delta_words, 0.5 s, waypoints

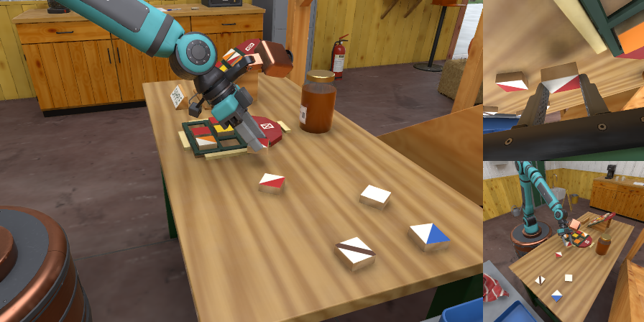R 35 346 711, 60 79 -10, 16 0 99, 43. Camera 404, 0 49 87, 100 0 0

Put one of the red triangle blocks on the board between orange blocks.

R left 51 up 19 away 64 ccw 21 close 10
